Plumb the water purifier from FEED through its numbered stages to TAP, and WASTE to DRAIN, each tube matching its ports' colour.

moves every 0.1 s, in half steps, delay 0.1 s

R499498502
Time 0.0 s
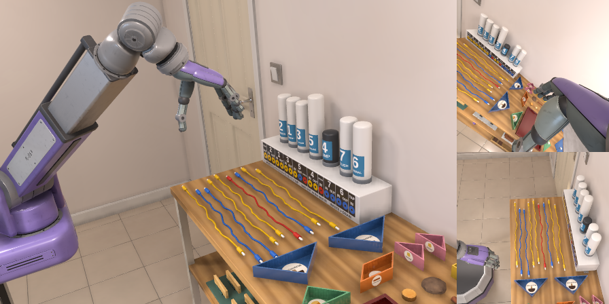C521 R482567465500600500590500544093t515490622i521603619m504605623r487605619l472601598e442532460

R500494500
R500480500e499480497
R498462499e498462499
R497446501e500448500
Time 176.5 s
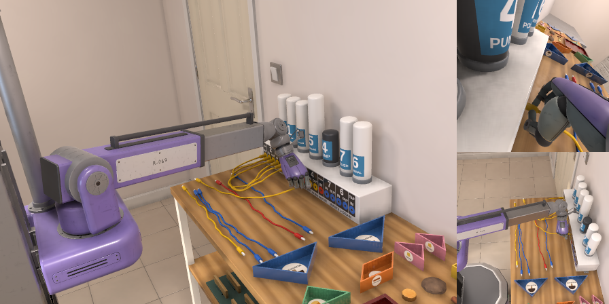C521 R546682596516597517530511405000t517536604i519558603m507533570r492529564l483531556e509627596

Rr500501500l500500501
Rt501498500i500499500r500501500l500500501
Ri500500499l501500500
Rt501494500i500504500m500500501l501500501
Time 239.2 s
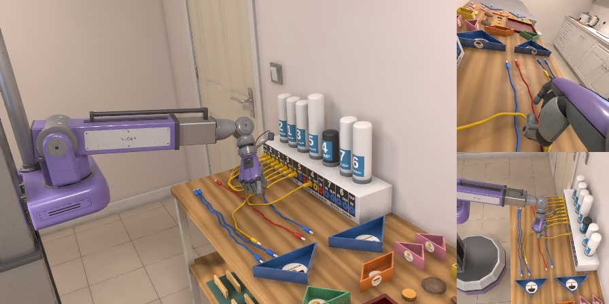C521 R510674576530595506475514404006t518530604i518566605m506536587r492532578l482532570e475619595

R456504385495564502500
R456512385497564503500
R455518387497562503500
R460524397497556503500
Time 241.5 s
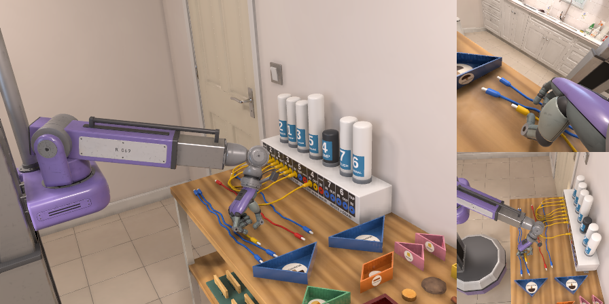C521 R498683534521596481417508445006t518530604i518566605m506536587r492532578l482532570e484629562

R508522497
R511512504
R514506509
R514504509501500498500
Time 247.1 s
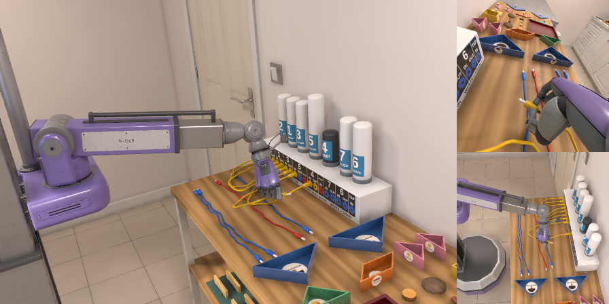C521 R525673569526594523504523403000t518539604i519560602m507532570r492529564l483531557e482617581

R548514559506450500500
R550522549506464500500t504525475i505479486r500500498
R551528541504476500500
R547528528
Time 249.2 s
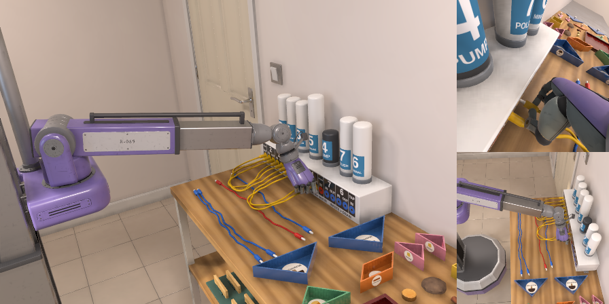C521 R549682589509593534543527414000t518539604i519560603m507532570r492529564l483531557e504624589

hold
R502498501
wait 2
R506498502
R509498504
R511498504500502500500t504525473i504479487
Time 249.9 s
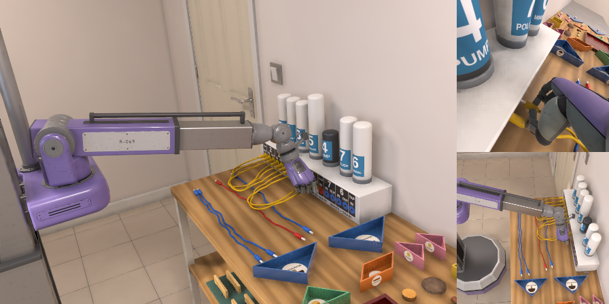C521 R549682589510593534543527414000t517539604i519560603m507532570r492529564l483531557e505624590

R512498507500504500500
hold
hold
hold
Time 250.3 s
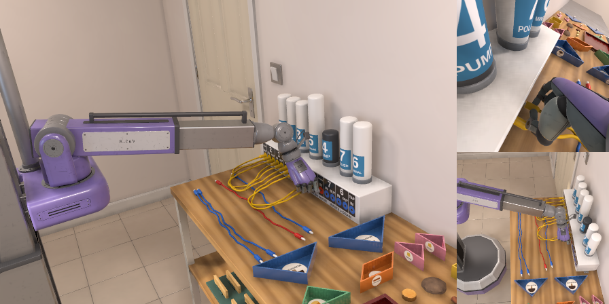C521 R550682590510593534541527413000t516539604i519560603m507532570r492529564l483531557e506624590

Rt503515488i502489494r500500499
Rt499500500i499500500r500500499l500500499
Rt500499500i500501500r499500500l500500499
Rr499500500l500500501
Rt501499500i500501500r500500501l500500501
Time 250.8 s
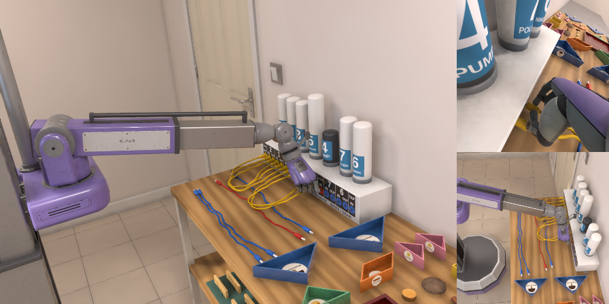C521 R551682590510593534541527413000t515538604i519562604m507532570r492529564l482531556e507624591

Rt501499500r501500500
Rt500496500i499503500
Rt500497500r500500499
Ri500503501
Ri501500500
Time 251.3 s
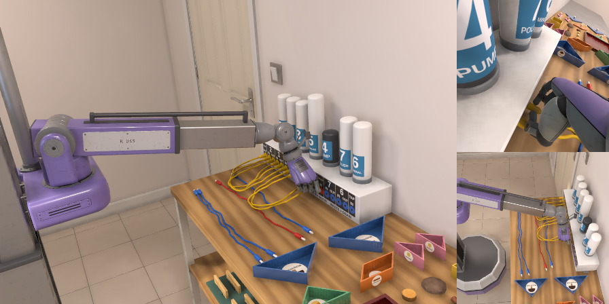C521 R551682590510593534541527413000t516535604i518565604m507532570r492529564l482531556e507624591

R491498495494500500500i500498500
R477500487478500502500t500499500
R471502485471500502500t502503500i499498501m499504516r499503514l500501514
Rt502504500i500496500
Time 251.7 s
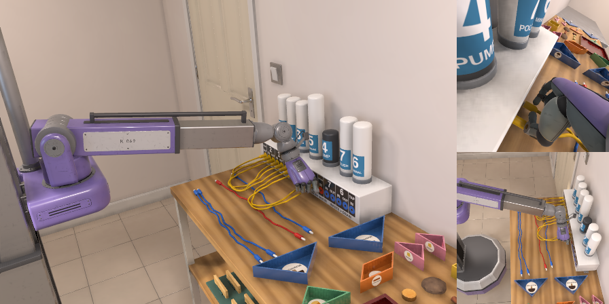C521 R548682588509597524541518411000t516534604i518563604m507532573r492529567l482531559e504625594

hold
R499498497i501495499m500502505r500501503
Ri501496499
Rt500502499i501496499
Ri499500500
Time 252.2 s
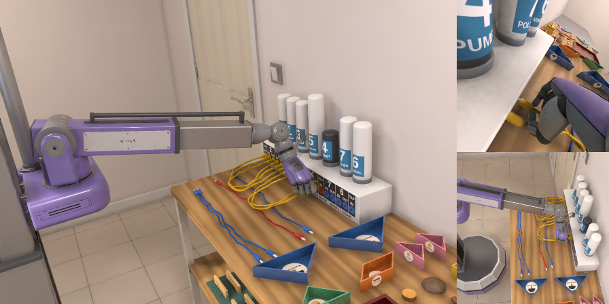C521 R547682588509597521541516410000t518537604i519559604m506536586r491532579l482532570e504625595

Rt501507495i501492495m500500498r500499497l500500499
Rt502513491i503487491m500498496r500499496l501499497
Rt503516489i504484489m500498496r500499496l502499496
R504498501500502500500t503518488i504484489m500498496r500499496l502499496
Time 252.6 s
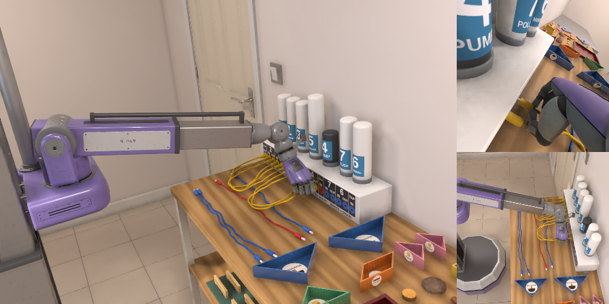C521 R547682588509597521541516410000t517538604i520555602m506535583r492531576l483531567e503625595

R511498506500504500500t504521485i504483487m500498496r500499496l502500496
R517498511500506500500t504523482i504481485m501499496r500499496l501499496
R520500514500510500500t505525479i505479482m501499496r500499496l501499496
R521500517500512500500t507526477i506478480m500499496r500499496l500499496
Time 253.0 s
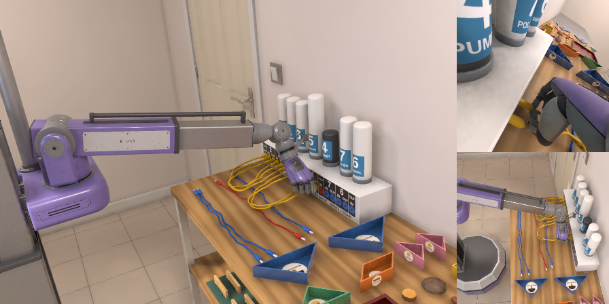C521 R548682588509597521538516409000t515539604i519555602m507533579r492530572l484530563e505626595

R523500519500512500500t507526476i506478479m500499496r500499496
R518502515500508500500m500499496r500499496
R518504513501504498500m500499496r500499496l500501499
R518504513
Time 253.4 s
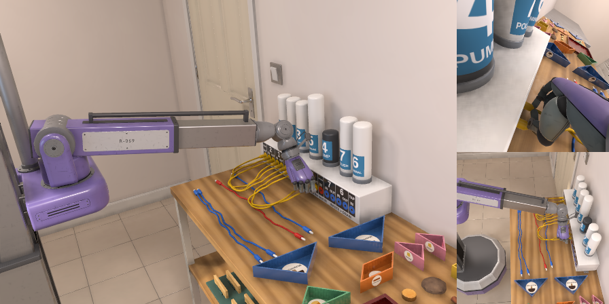C521 R549682589511597520531516406000t514540604i519555603m507532574r492528568l483530559e508626598

R518502515m500500497r500500496l500501499
hold
hold
R513502511500494500500t507523480i505479482m500501500r500500499l500500501
R505500504500488500500t506512490i503489492m500500505r500500503l500500506
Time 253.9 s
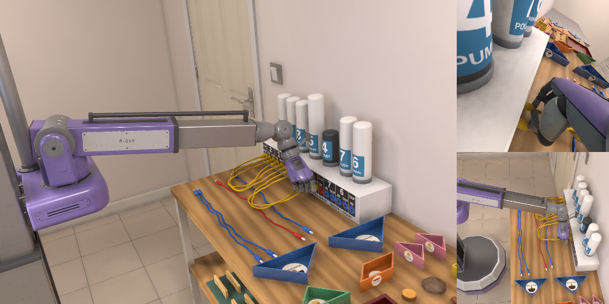C521 R549682589512597520531516406000t514541604i519555603m507532571r492528565l483531557e508626598

R500498500499488502500t504498499i500503500m499502511r499502510l500501512
R498498499499492502500t503491500i499509502m499504513r499502508l500501508
R493498497501496498500t503489502i498510503m499504510l500501505
R484498492503496493500t502490502i498509503m500503506r500501503l500501502
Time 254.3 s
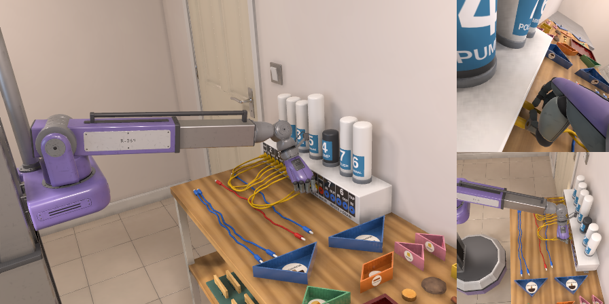C521 R549682589510597521536516408000t516536604i519561603m506535582r491530574l482531566e506625597

R475494488504494489500t501493501i499504501r500501503l500501502
R469490486506494485500t501496500i500500499r500501503l500501502
R473488488505496487500t500500499i500498500l500501504
Rt499502499
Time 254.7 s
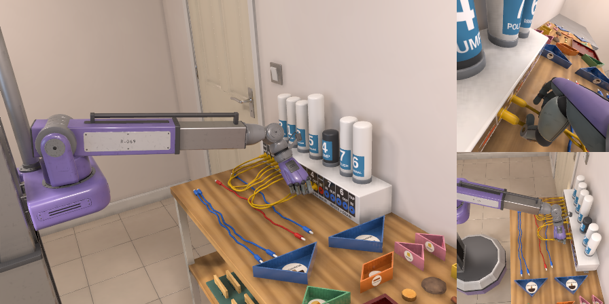C521 R544681587518595525541516410008t518528605i518566605m506537586r491531578l482532569e496625592

Rt499503499i500499500l500500502
hold
hold
R493490495t500499500i500501500
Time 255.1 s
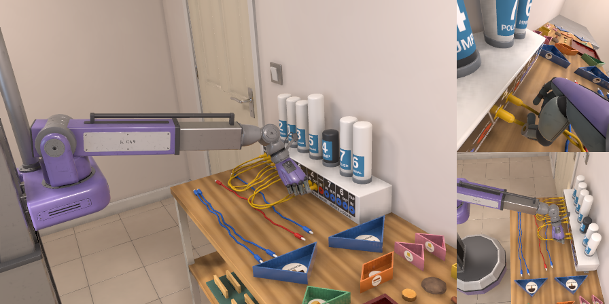C521 R543681586519595525541516410005t517530604i518565605m506537586r491532579l482532570e495625592

R486484492t500499500
R478474485500506500500
R474470477500514500500
R475470465500526500500
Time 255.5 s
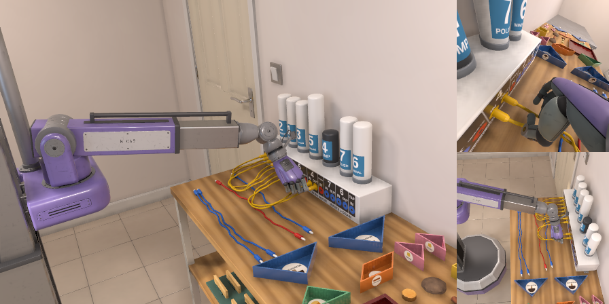C521 R541677585519595524539515409006t517530604i518566605m506537586r491532579l482532570e493623591

R478478455498538499500
R485488449498552499500
R493494446497560501500
R495498445497564501500
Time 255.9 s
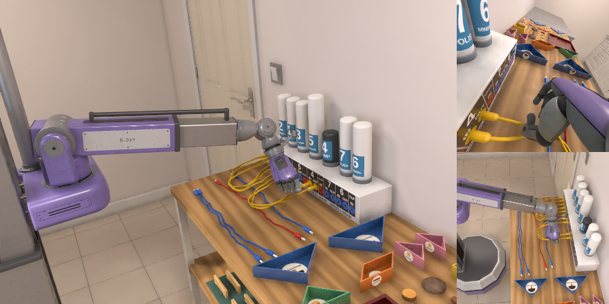C521 R537674576526595518513515402006t517529604i518566605m506537586r491532579l482532570e492619589

R498498444496564500500
R495500445496564500500
R495500445497564501500
R495504445497564501500
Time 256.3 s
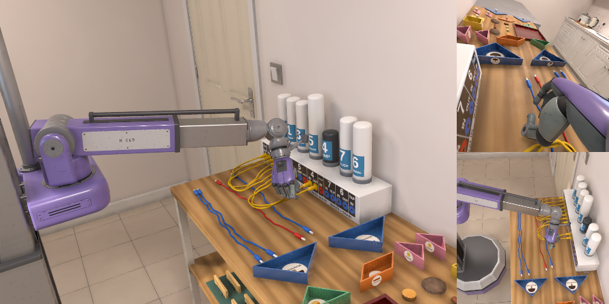C521 R537674564530595502467513407006t517529604i518566605m506537586r491532579l482532570e503620585

R497508445497564501500
R498514444497562503500
R498520444499562504500
R498524448499558502500
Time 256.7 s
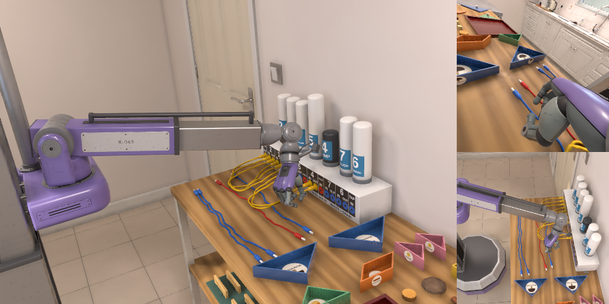C521 R536676554528596490435511425006t517529604i518566605m506537586r491532579l482532570e511622580

R497522456499550502500
R497516469499536502500
R497510480499524502500
R498506489
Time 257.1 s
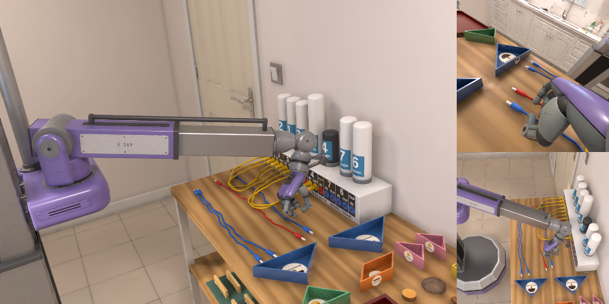C521 R536680546522596482415510449006t517529604i518566605m506537586r491532579l482532570e522626571

hold
hold
hold
R501502496
R504508489
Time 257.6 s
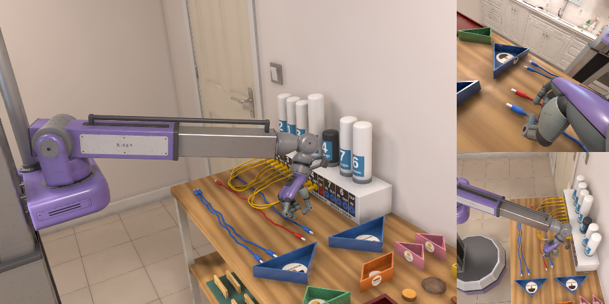C521 R536681545522596481414510450006t517529604i518566605m506537586r491532579l482532570e522627570

R510520480
R514526475
R512528479
R508526484
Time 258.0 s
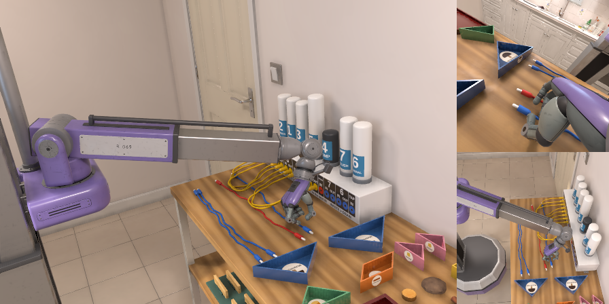C521 R538686541522596481414510450006t517529604i518566605m506537586r491532579l482532570e525631567

R503524493
R500522496
R498516499
R498510499
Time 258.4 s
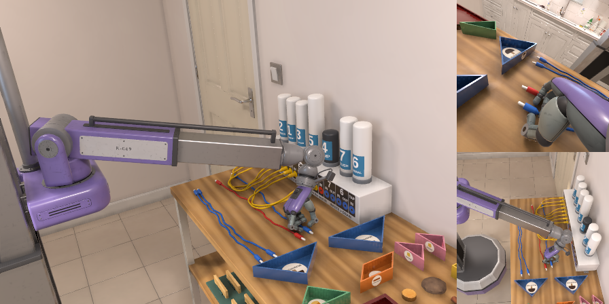C521 R539690540522596481414510450006t517529604i518565605m506537586r491532579l482532570e526635566

hold
Rt500501500i500499500
Rt500505500i500496500
hold
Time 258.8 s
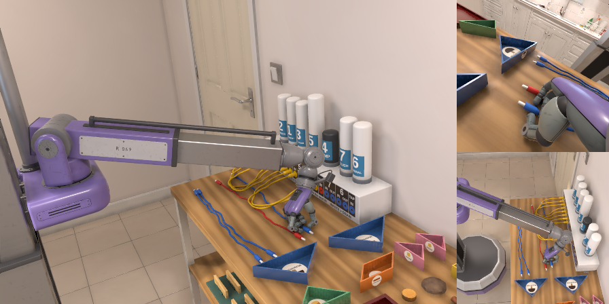C521 R539690540522596481414510450006t517530604i518565604m506537586r491532579l482532570e526635566

Rt500504500i500496500
Rt500503500i500496500
Rt500498500
Rt501507495i502492495m500499498r500499498l501500499
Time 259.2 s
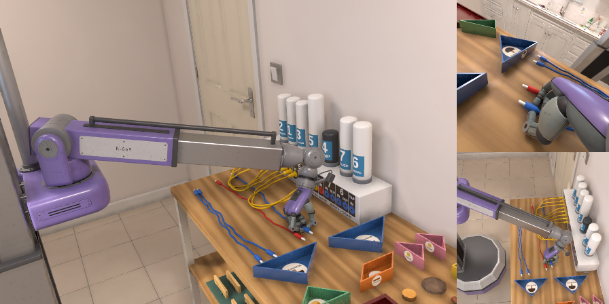C521 R539691540522596481414510450000t517534604i519560604m506537586r491532579l482532570e526636566

Rt503518488i504483488m500498496r500499496l501499497
Rt503523485i504481485m500498496l502499496
Rt502517490i503485490m500498496r500499496l502499496
Rt501516491i502487492m500498496r500499496l502500496
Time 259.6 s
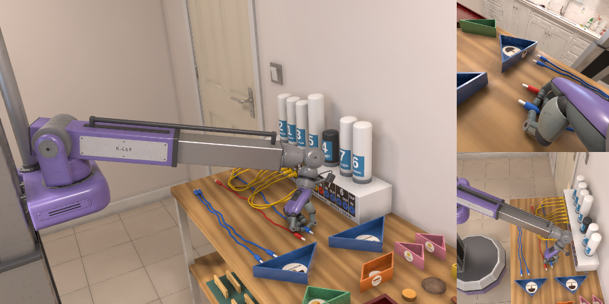C521 R539691540522596481414510450000t518535603i520557602m506535583r492531576l483531567e526636566

Rt501513493i502489494m500499496r500499496l501499496
Rm500499496r500499496l501499496
Rt501515490i502486491m500499496r500499496l500499496
R498498499t502519486i504482487m500499496r500499496
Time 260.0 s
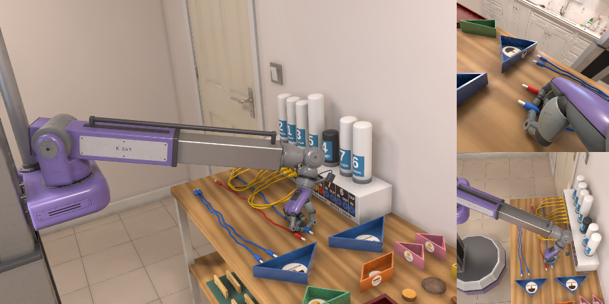C521 R539691540522596481414510450000t518536604i519558603m507533578r492529571l484530561e526635566

R498494499t503522484i505480485m500499496r500499496l500500498
R498482499t503524482i505479482m500499496r500499496l500501498
R498468499t502520485i504482486m500499496r500500496
R497450497499500497500t502517488i503486490m500499496r500500496l501500497
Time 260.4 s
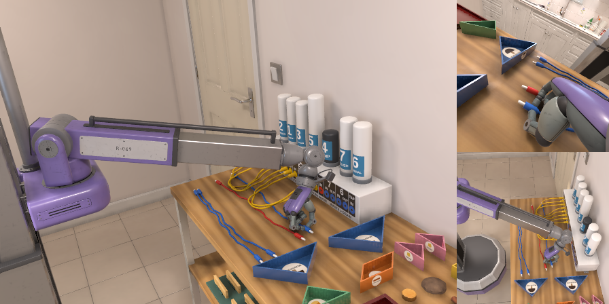C521 R539688540522596481414510450000t517536605i519557603m507532573r492528567l483530558e525633566

R496430494495500496500t502513491i502490494m500500496r500500496l500500498
R494410487491500495500r500500496
R491390479486498491500m500501499l500501500
R486376469482498485500t502514489i503488492
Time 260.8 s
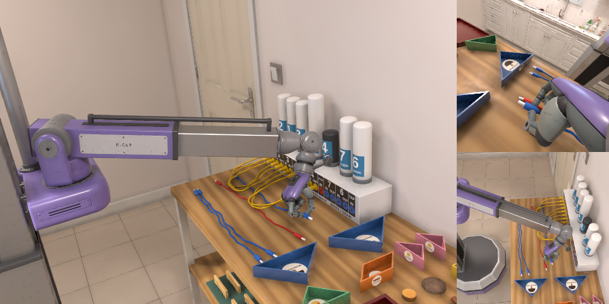C521 R538672538525594477415511449000t517536605i519558603m507532569r492528564l483531555e523620566

R483366461477498481500t502517487i503485490l501500502
R482360457474498479500t503520485i504483488
R482358457472498479500t503522483i504481486
R482360457472498479500t504524480i505479483
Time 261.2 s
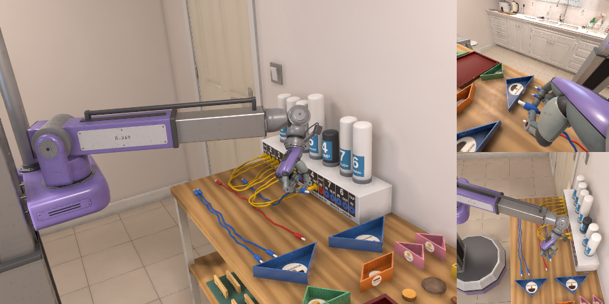C521 R536646530537585464417513446000t517536605i519557603m507532569r492528564l483531556e513601565

R482358457472500477500t504526477i505478481
R482360457472500477500
R482360457472500477500
R483360455472500477500
